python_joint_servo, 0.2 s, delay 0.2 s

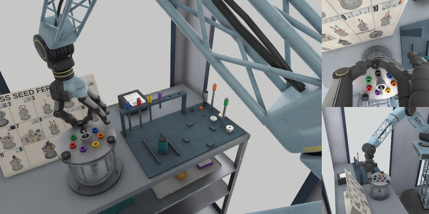R joints -40 48 -2 83 -1 51 126, 662 482 196, 0 -4 -100, 6 -100 4, 18, tips 0 -22 174, 30 95 176, 0 19 176, -30 96 176. Torso joints 647. Camera 2 285 690, 81 -12 -58, -16 -99 -1
arm.servo_j([-0.703, 0.833, -0.029, 1.446, -0.009, 0.883, 2.202])
arm.gripper.move(0.018)
arm.move_thumb(0.000, -0.022, 0.174)
arm.move_index(0.030, 0.095, 0.176)
arm.move_middle(0.000, 0.019, 0.176)
arm.move_ring(-0.030, 0.096, 0.176)
torso.move(0.647)

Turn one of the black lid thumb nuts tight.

arm.servo_j([-0.704, 0.830, -0.028, 1.454, -0.008, 0.882, 2.204])
arm.gripper.move(0.020)
arm.move_thumb(0.000, -0.023, 0.174)
arm.move_middle(0.000, 0.020, 0.177)
arm.move_ring(-0.030, 0.095, 0.176)
